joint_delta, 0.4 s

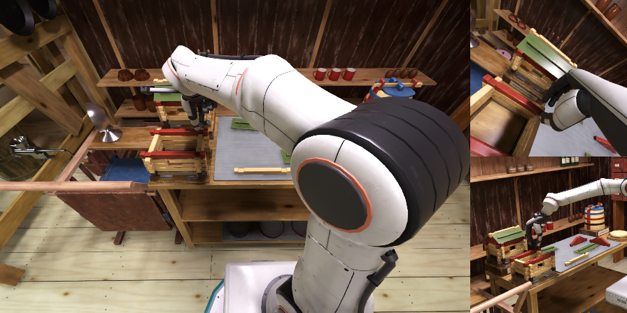R joints -33 6 99 -41 51 33, 605 291 180, 2 1 -100, 100 3 2, 25, tips 22 43 177, 34 90 178, 9 90 178, -14 58 91, -31 57 81. Torso joints 369. Base. Camera 20 157 634, 67 -1 -74, -1 -100 0

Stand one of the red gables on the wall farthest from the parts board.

R609439580585439388499t500500500i500499500m500500500r500499503l500499503 B500500500
